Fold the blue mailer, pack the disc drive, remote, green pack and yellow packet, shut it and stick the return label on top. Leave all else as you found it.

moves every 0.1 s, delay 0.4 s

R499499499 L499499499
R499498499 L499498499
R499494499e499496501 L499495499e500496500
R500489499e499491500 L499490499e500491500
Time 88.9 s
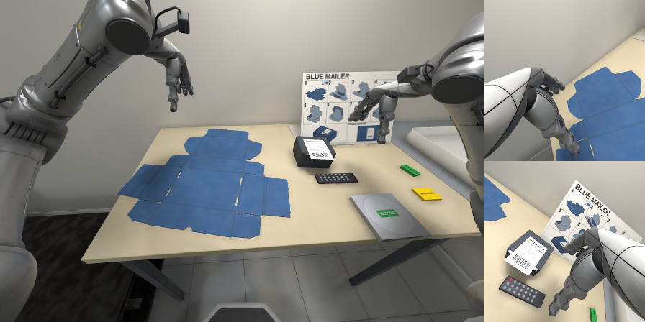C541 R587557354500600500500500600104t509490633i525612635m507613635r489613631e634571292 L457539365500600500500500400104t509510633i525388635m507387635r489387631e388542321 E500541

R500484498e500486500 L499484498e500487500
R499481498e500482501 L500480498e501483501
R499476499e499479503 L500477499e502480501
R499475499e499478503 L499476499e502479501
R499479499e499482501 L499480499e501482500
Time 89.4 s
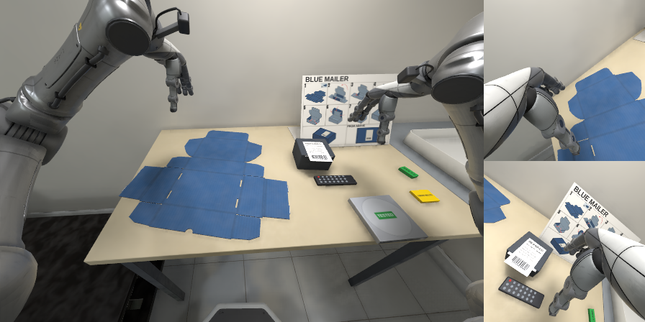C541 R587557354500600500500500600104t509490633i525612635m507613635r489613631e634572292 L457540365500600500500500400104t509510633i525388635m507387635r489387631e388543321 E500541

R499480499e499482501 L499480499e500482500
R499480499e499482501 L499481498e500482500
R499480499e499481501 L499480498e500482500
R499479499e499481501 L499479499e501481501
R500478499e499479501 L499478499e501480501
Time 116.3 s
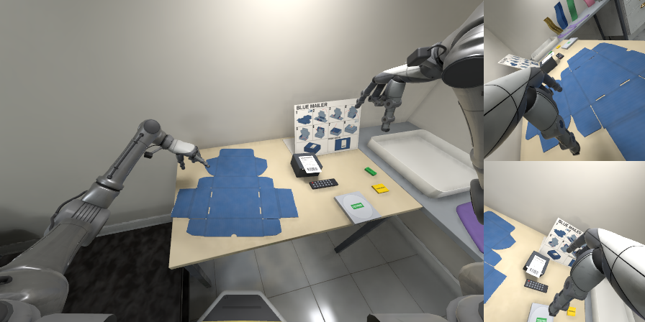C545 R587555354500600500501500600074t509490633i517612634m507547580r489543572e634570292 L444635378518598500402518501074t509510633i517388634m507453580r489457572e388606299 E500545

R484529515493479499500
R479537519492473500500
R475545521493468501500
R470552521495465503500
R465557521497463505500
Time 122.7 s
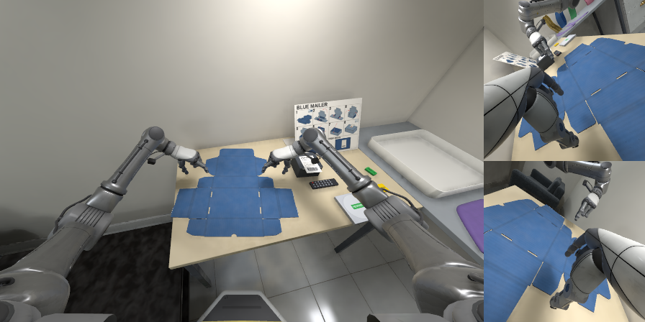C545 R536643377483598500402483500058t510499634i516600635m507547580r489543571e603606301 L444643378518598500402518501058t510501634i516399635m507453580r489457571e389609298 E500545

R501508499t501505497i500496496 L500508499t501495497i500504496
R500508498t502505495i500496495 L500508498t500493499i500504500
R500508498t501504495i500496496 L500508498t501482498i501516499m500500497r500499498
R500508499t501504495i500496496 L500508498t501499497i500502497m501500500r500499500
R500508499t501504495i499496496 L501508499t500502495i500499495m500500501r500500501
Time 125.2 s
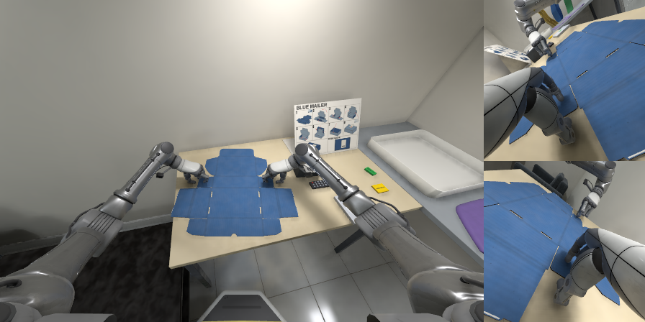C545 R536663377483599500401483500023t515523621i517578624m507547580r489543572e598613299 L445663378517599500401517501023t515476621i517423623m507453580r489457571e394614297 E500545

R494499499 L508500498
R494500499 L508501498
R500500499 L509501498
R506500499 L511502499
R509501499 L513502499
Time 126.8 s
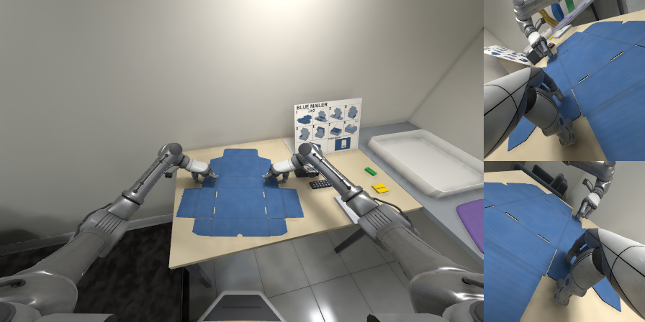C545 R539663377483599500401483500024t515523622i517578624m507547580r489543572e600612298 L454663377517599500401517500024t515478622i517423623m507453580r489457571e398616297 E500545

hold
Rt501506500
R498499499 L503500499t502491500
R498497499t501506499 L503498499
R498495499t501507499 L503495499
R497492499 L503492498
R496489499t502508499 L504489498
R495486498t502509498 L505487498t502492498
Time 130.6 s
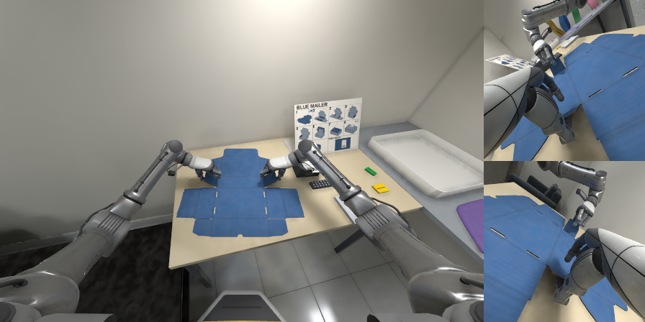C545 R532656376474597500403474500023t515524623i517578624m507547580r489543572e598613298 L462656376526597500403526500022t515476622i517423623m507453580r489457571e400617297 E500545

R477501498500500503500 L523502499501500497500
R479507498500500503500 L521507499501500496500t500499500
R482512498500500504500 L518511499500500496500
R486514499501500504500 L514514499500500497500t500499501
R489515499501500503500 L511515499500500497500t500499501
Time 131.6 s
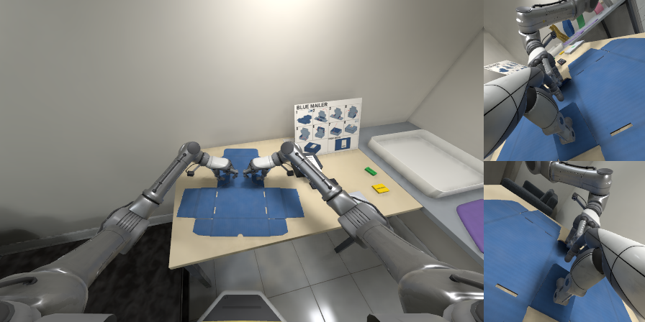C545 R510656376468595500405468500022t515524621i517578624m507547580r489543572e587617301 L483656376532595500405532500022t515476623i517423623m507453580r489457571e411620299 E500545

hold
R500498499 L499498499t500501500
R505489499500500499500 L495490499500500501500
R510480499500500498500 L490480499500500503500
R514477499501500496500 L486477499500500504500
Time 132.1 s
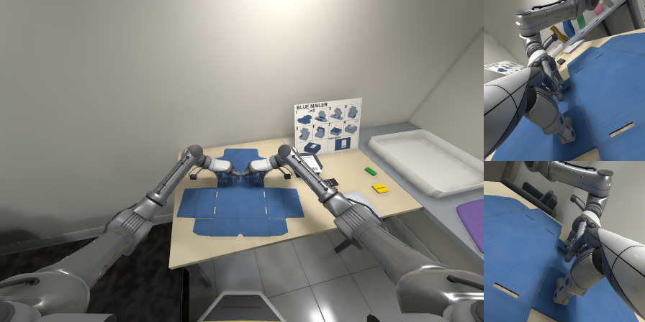C545 R509659376467594500406467500022t515524622i517578624m507547580r489543572e585618301 L485659377534594500406534500022t515475623i517423623m507453580r489457571e413621299 E500545

R517478499500500494500t500499500 L483479499500500505500
R519477499500500493500 L481477499500500507500
R520474498500500493500 L480474498499500508500
R522476490500500493500 L479475490499500507500
R524481481500500494500 L476481480500500505500
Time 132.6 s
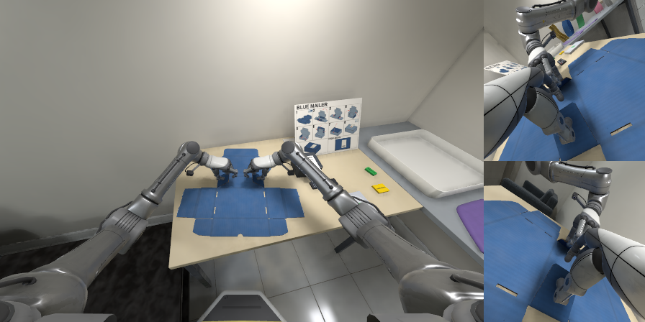C545 R512654376469595500405469500022t515524622i517578624m507547580r489543572e589616301 L482654376531595500405531500022t515476622i517423623m507453580r489457571e409619299 E500545

R526491469 L474491468
R527500458 L474500458
R523508453 L477508453
R519513451 L481513451e480514458
R516516451 L484516451e484514456
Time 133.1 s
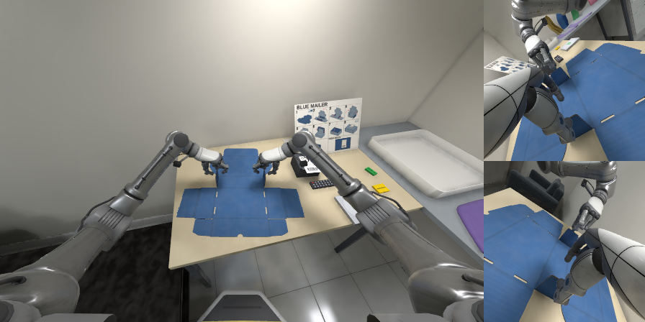C545 R525641372482598501402482500023t515524622i517578624m507547580r489543572e600610300 L469641372518598501402518500022t515476622i517423623m507453580r489457571e398614298 E500545

R515517451 L486517450
R514518450 L487518450
R513519451 L488519451
R510525455 L490525454
R507528461 L494528460
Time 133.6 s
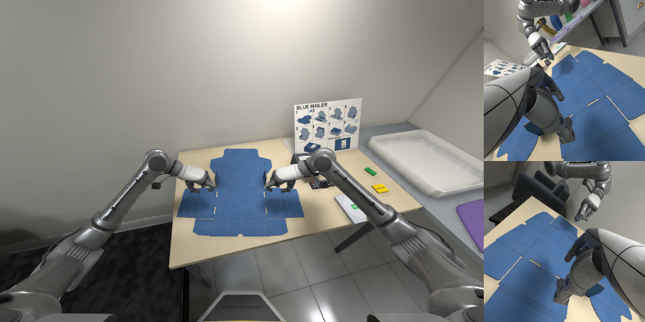C545 R536645348483599501401483500023t515524622i517578624m507547580r489543572e616615278 L457646348518598501402518500022t515476622i517423623m507453580r489457571e384621276 E500545

R504519476 L497519476e501506477
hold
L500501500
hold
hold
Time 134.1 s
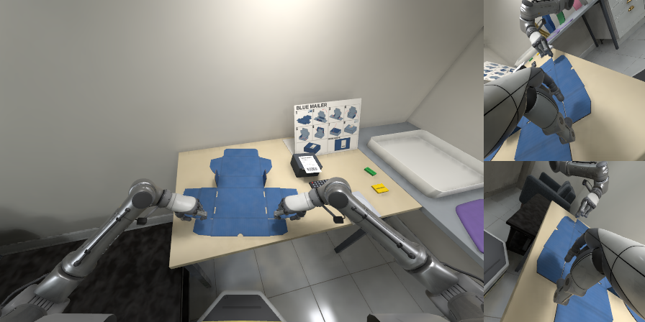C545 R542658324483598501402483500023t515524622i517578624m507547580r489543572e624618255 L451658324518598501402518500022t515476622i517423623m507453580r489457571e377625251 E500545

hold
R499499498
hold
hold
hold
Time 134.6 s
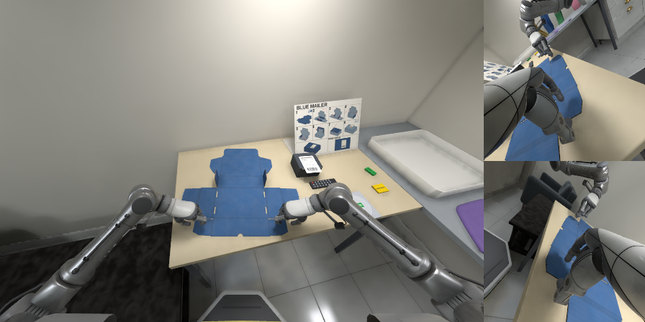C545 R543659322483598500402483500023t515524622i517578624m507547580r489543572e624618253 L451660322518598500402518500022t515476622i517423623m507453580r489457571e378626249 E500545

R499504499 L501503500500500501500
R498508499 L502507500
R498508499 L503508500
R497506500 L504506499
R495503499 L505503499
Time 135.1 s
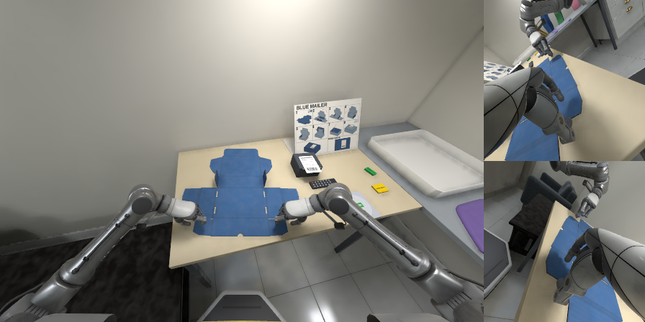C545 R542659322483598500402483500023t515524622i517578624m507547580r489543572e624619253 L451660322518598500402518500022t515476622i517423623m507453580r489457571e378626249 E500545

R494501499 L505501499
R494500499 L506501499
R494500499 L506501499
L504501499
Rt500502500
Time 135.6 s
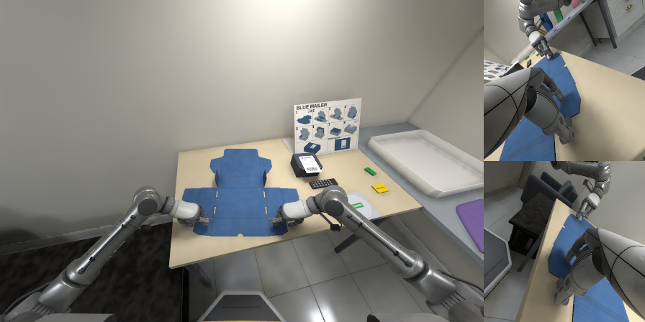C545 R540663322483599500401483500023t515524622i517578624m507547580r489543572e622620253 L453663322517599500401517500022t515476622i517423623m507453580r489457571e379627250 E500545

R499501500t501504500
Lt501496500
hold
R499500500t501505500 L501500500
R499498500 L502498499t501495500
R499495499t501506500 L502496499
R498492499 L502493499t501494500
R497490498t501507500 L502490498t501493499
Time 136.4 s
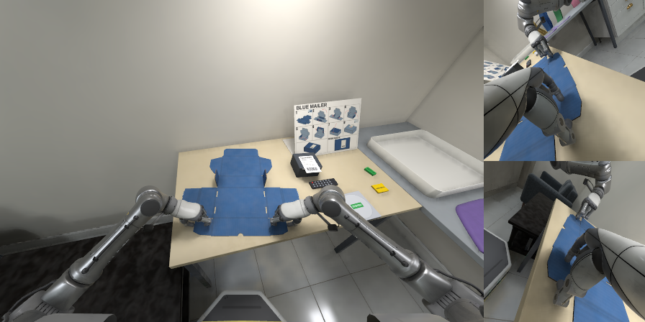C545 R539663322483599500401483500025t515521622i517578624m507547580r489543572e621621254 L454663323516599500401516500025t515479622i517423623m507453580r489457571e380628251 E500545

R496488498t502508499 L503488498
R495486499500500500500 L505486499t502491499
R493485499t502510498 L507484499500501500500
R491484499500500499500 L509484499t502490498
R489485499500500498500t502511498 L511485499500500502500t502489498
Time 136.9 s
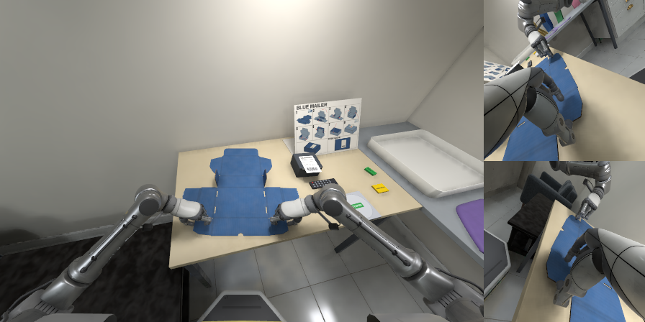C545 R538660322483599500401483500026t515521623i517578624m507547580r489543572e622620254 L455660322517599500401517500026t515479623i517423623m507453580r489457571e380627251 E500545

R487487499500500497500t502511498 L513487499500500504500e508503514
R485488499499499495500t502511498 L516488499500500505500t502489498
R485489499499499494500t502511498 L515490499500500505500t502489498
R497490499500500500500 L503491499499501500500
R511492498500500506500 L489492498499501494500
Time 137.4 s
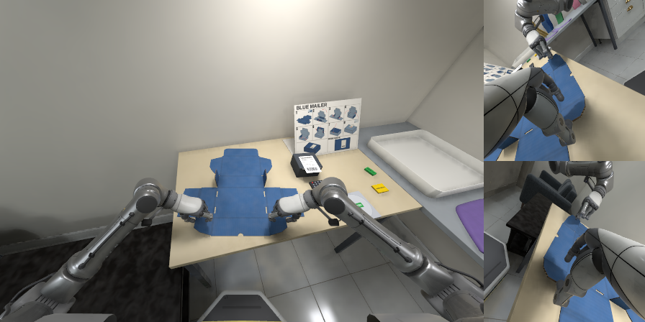C545 R535653322486599501401486501025t515521623i517578624m507547580r489543572e622619258 L458653323514599500401514500025t515479622i517423623m507453580r489457571e379626255 E500545

R519499497500500509500t500497501e512496479 L481498498500500491500t500502501
R521508498500500510500t499493502e509498476 L479507498501500490500t499507502
R519518499500500510500t499492502 L481518499500500490500t499507502
R515525500500500509500 L485525500500500491500t499505501
R507528500500500507500 L493529500500500493500
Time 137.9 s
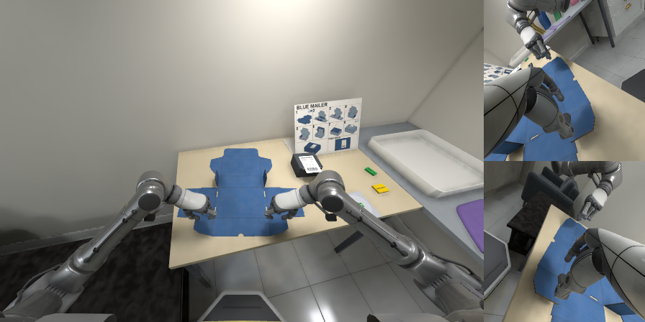C545 R534647322488599500401488501014t517532620i517578624m507547580r489543572e622618262 L460647322512599500401512501014t517468620i517423623m507453580r489457571e380625259 E500545

R501527500500500505500 L499527499500500495500
R499517499 L501517499
R499505499
hold
hold
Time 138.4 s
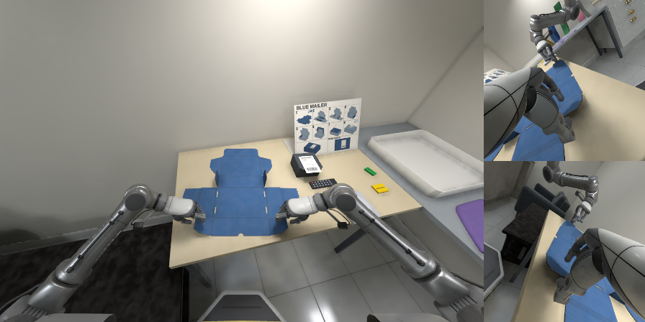C545 R541655322472596500404472501022t515525622i517578624m507547580r489543572e624619251 L452655322528596500404528501022t515475622i517423623m507453580r489457571e378626248 E500545

hold
hold
R500500500
hold
hold
hold
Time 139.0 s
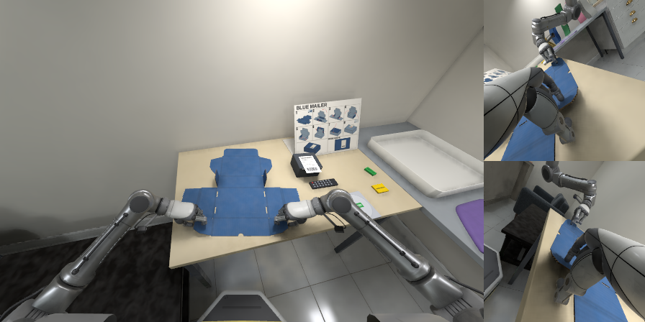C545 R541661322469595500405469500022t515524622i517578624m507547580r489543572e622621249 L453662322530595500405530501022t515476622i517423623m507453580r489457571e379627247 E500545

R493499500 L509499499500499500500e507506501
R487498501 L517498499e511508504
R484494501500499499500 L519494500500499501500e510506507
R485489500501499497500 L517489500500500503500e507503510
R485484499500500496500 L515484499500500504500
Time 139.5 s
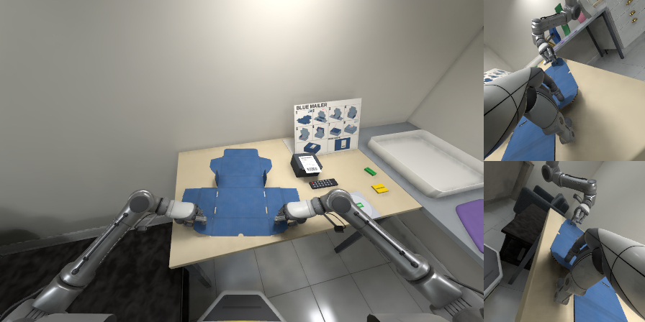C545 R541662322470595500405470500022t515524622i517578624m507547580r489543572e622621250 L453662322530595500405530501022t515476622i517423623m507453580r489457571e379627247 E500545

R485481498500500496500 L515481499500500504500
R484481498 L516481499
R482483499500500499500 L518483499
R480487499500500500500 L520487499
R478491499500500502500 L522492500500500499500
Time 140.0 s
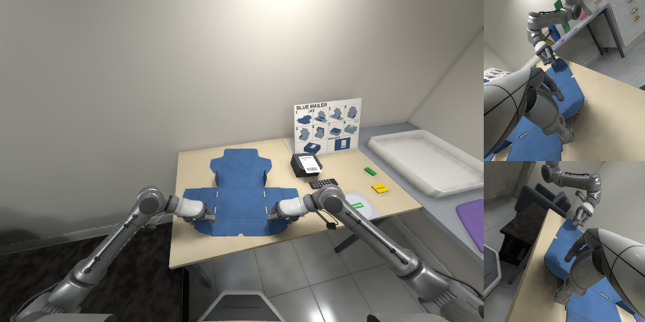C545 R533657323473596500404473500022t515524622i517578624m507547580r489543572e619622255 L461657322527596500404527500023t515477622i517423623m507453580r489457571e383630250 E500545

R477497499500500503500e483512505 L523497499500500498500t501498499
R477502499501500503500t500502499 L523502499501500497500
R478507499501500503500r500500499 L521507499501500496500t501495499
R481511499500500504500t501505499 L518511499500500496500
R486514499500500504500 L514514499500500496500t501497500e515509494
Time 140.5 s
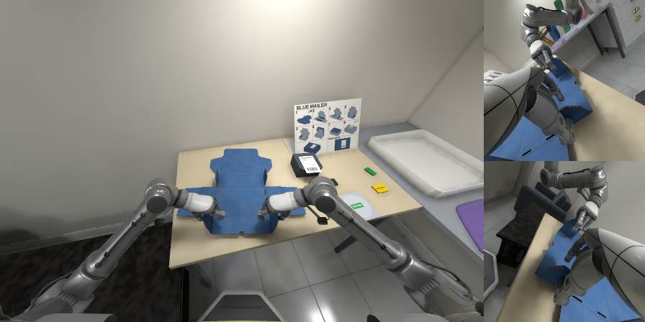C545 R523650323475597500403475500024t515523623i517578624m507547580r489543572e615624261 L472650323525597500403525500024t515478622i517423623m507453580r489457571e387631257 E500545

R489514498500500503500 L511515499501500497500
R491514499500501503500 L509514499501499497500
R493513499 L507513499
R496508499501500501500 L504508499500500499500t500500501
hold
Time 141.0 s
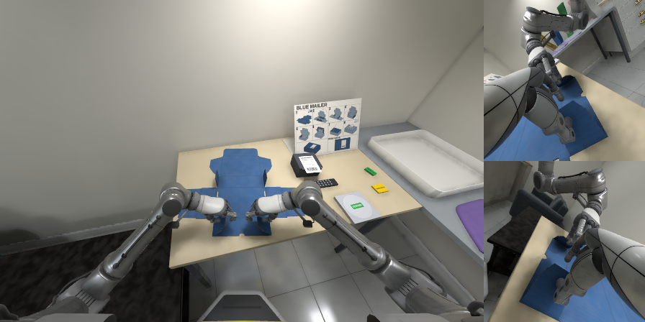C545 R512654323469595500405469499022t515524622i517578624m507547580r489544571e607630261 L482654322531595500405531500021t516475622i517423623m507453580r489456572e395635257 E500545

R500500499 Lt500501501
Rt500499501
R501498499 L499498499
R505490499500500499500 L495490499500500501500t500502500
R509482499500500497500t500499500 L491482499500500502500
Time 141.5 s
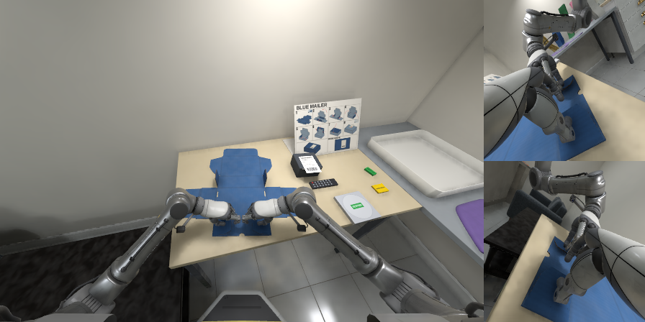C545 R509660323466594500406466500021t516525622i517578624m507547580r489544571e604632259 L486660322534594500406534500021t516474622i517423623m507453580r489456572e398637254 E500545

R513479499500500496500t500499500 L487479499500500504500
R515480500500500495500t500498500 L484480499500500505500t500501500
R517479500500500494500t500499500 L483479499500500506500
R518477499500500493500e512488511 L481478500500500507500
R522476501500500493500e514486511 L479476501500500507500
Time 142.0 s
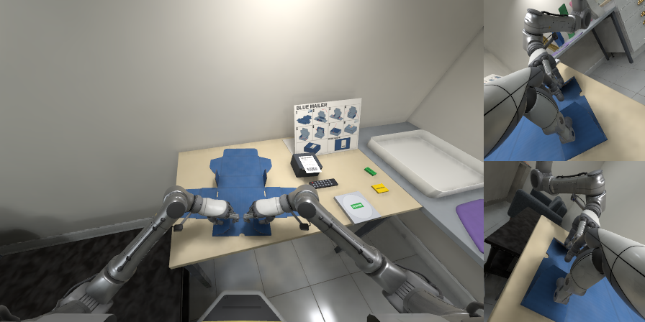C545 R511656323468595500405468500022t515525622i517578624m507547580r489544571e607630260 L484656322532595500405532499022t515476622i517423623m507453580r489456572e396636255 E500545

R526478504499500494500 L475477503499501506500e484486514
R533485509499500496500 L466485509499501504500e481484508
R540495514 L459495514
R542504519 L457504518
R540510523 L459510522
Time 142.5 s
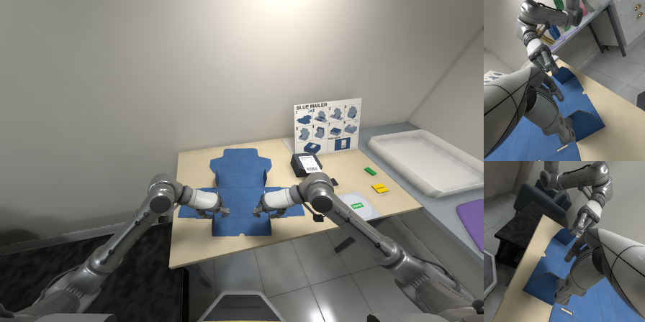C545 R520645323478597501403478500023t515523622i517578624m507547580r489544571e614623265 L474645323522597501403522499023t515477622i517423623m507453580r489456572e388630261 E500545

R538514526 L461515525
R538517528 L462517527e495493507
R537518528 L463518527
R534519527 L465519527
R527526525 L472526525
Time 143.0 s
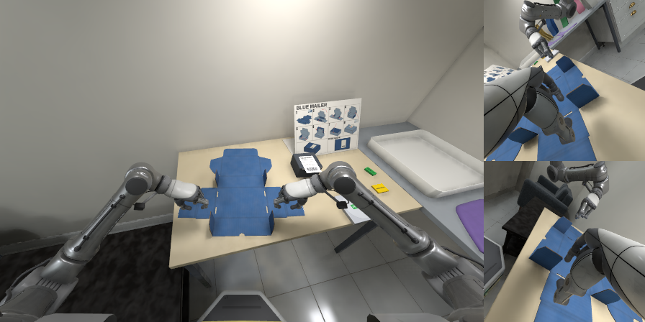C545 R542643332482598500402482500023t515523622i517578624m507547580r489544571e625613265 L452643331518598500402518500023t515477622i517423623m507453580r489456572e377622262 E500545

R519530521501500499500 L480530521
R510520512 L490520512
L497506503
hold
hold
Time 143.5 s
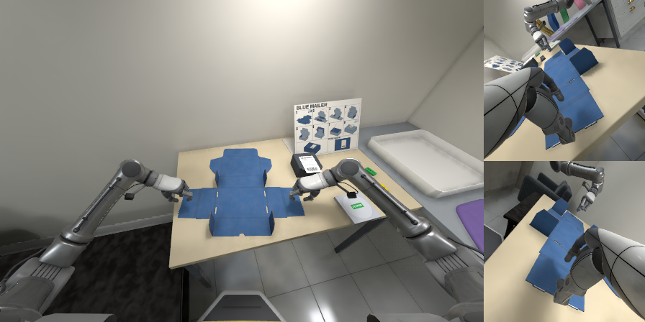C545 R560653345482598499402482500023t515523622i517578624m507547580r489544571e625611269 L434653345518598499402518500023t515477622i517423623m507453580r489456572e376618267 E500545

R499504500 L502503498501499501500
R499508502500499500500 L504507497
R498508501 L505508497
R496505500 L506506498500499500500
R495503499 L506503498
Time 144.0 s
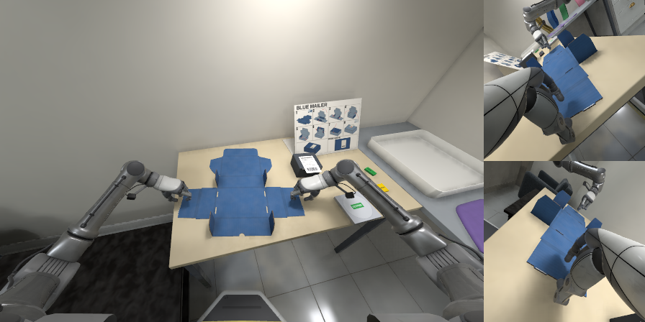C545 R564659350482598500402482500023t515523622i517578624m507547580r489544571e624612271 L430660350518598500402518500023t515477622i517423623m507453580r489456572e377619269 E500545

R494501499 L506501498
R494500499 L506500499
R494500499 L506500499
Lt500499500
Rt500502500
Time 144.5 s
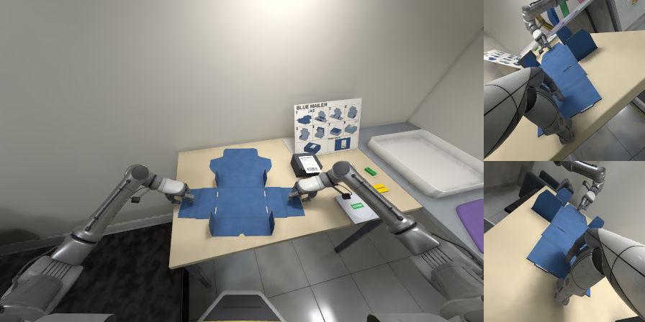C545 R562663350482598500402482499023t515524622i517578624m507547580r489544571e622613272 L433663349517599500401517498023t515477622i517423623m507453580r489456572e378621268 E500545

Rt501503500 L502501500t501496500
Rt501504500 Lt501495500
hold
Rt501505500 Lt501494500
R498500500t501506500 Lt501493500
L502500500
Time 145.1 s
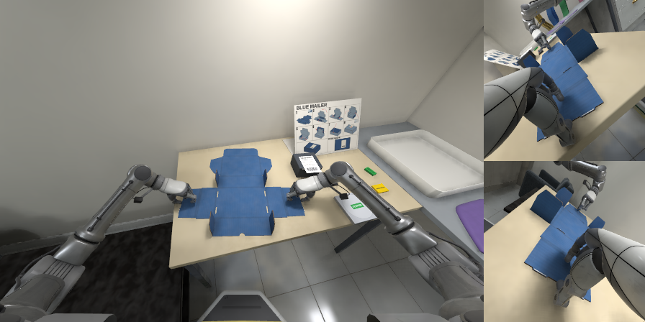C545 R561663351483599500401483499025t515521622i517578624m507547580r489544571e621614272 L435663349517599500401517498025t515479622i517423623m507453580r489456572e379621268 E500545

R499500500500499500500t501507500 Lt501492500
R499498500 L503498500
R498495500t501507500 L503495500t502491500
R498492499t501508500 L502493499
R497490498t502509499 L502490498t502490498
R496489498t502510498 L504489498
R495488498500500500500 L505488499500500500500
R494488498500500499500t502511497 L506488500500500501500t502490497
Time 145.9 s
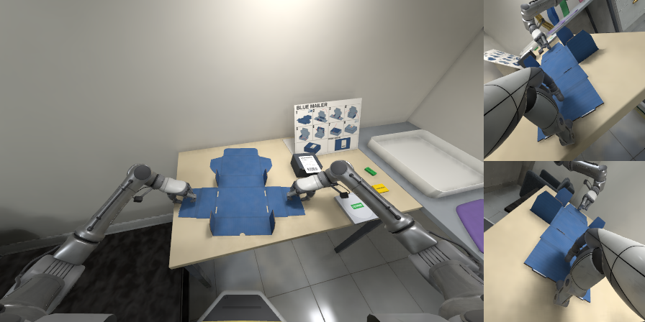C545 R561662351483599500401483499025t515521623i517578624m507547580r489544571e621613273 L435662349516599500401516498025t515479623i517423623m507453580r489456572e379621268 E500545

R492488499500500499500t502512497 L508487500t502489497
R490488499500500499500t502512497 L509487499500501502500
R489488498500499498500t502512497 L510488499500501502500t502488498
R488489498500499497500t502513497 L512489499500500503500
R487490498500500496500 L513491499500500504500t502488498
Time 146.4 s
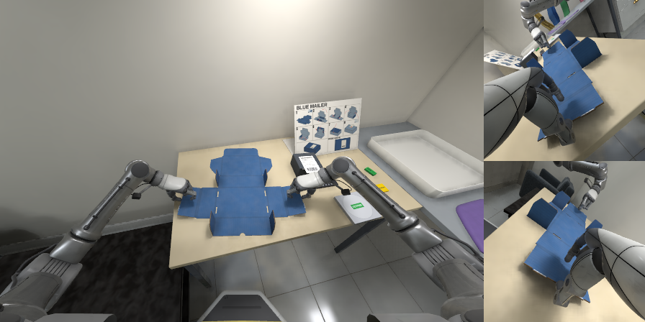C545 R560656351485599500401485499025t515521623i517578624m507547580r489544571e623611273 L436656349515599501401515498025t515478623i517423623m507453580r489456572e378619269 E500545

R486492498500500495500t502513498 L514492499500501505500
R487494498500499495500 L512493499500501505500t502488498
R499496498500499500500 L501495499500500500500
R513498498499500506500 L488498498500500494500
R520503499499501511500t500501501 L480502498500500489500t500499500e496504486
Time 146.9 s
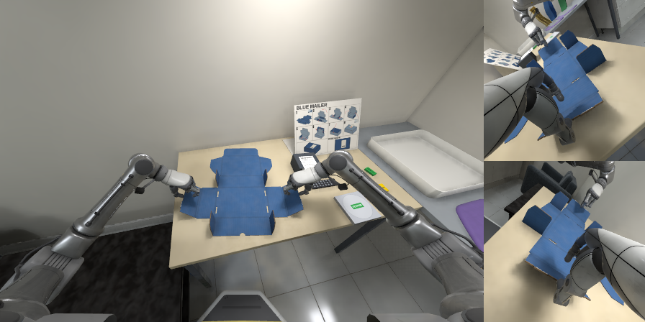C545 R555650351492600501400492499023t515523621i517578624m507547580r489544571e623609276 L440650349508600501400508498023t515477622i517423623m507453580r489456572e378618273 E500545

R520507499500500514500t499492502 L479507498500500486500t499508502
R517514499500500514500t498491502 L483515498500500486500t498509502
R513520500500500512500t499493501 L486520499500500488500
R507525500500500507500 L493524500500500492500
R501525499500500503500 L499525500t500502500
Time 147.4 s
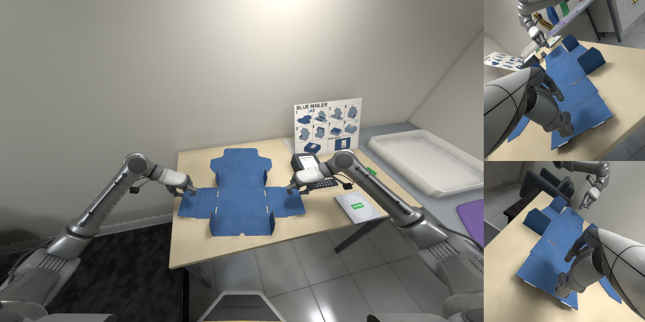C545 R559649351484599500401484499014t517533621i517578624m507547580r489544571e624608275 L437649349516599501401516498014t517467620i517423623m507453580r489456572e376617271 E500545

R499515499t500499500 L501516499t500501500
R500505499
hold
hold
R492499499500500499500 L509500501
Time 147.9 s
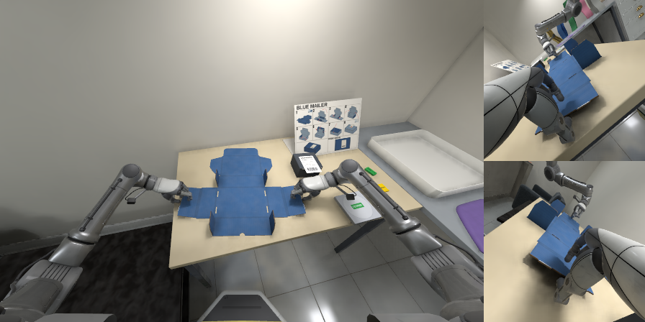C545 R563660351469595500405469499022t515525622i517578624m507547580r489544571e622614270 L433660349531595501405531498022t515475622i517423623m507453580r489456572e379621266 E500545

R484499499 L517499502500500501500
R482494499500500498500 L519494501500500502500
R483487499500500497500 L517488499501500503500
R486479499500500497500 L514479499501500503500
R488472499500500498500 L512472499500500502500
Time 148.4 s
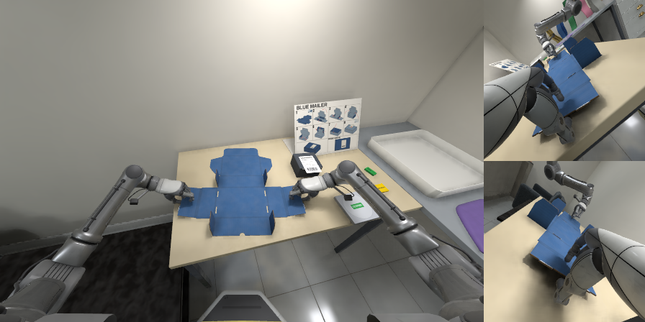C545 R560661351470595500405470499022t515524622i517578624m507547580r489544571e621614271 L436661349530595501405530498022t515476622i517423623m507453580r489456572e380622266 E500545

R487470499 L513470499
R484471499500500499500 L516471499
R481473499 L519474499500501500500
R479476499t500502500 L521476499
R476478499 L524478500
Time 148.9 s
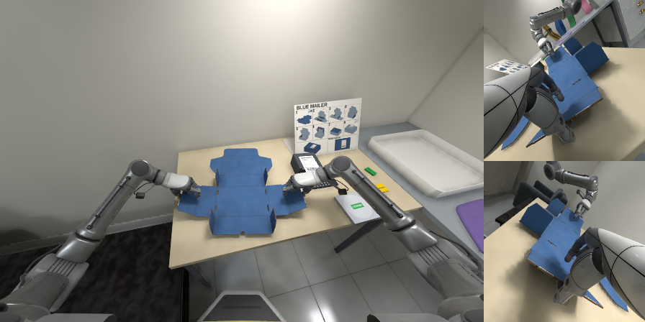C545 R553652351474597500403474499023t515523622i517578624m507547580r489544571e621613273 L444652349526597501403526498023t515477622i517423623m507453580r489456572e380622269 E500545

R474480498t501503500 L526480500t501497500
R472484498t501504500e486505513 L528483499e514503514
R471486498 L529486499t501496500e517504514
R469489498 L530489500
R471491499 L529492499
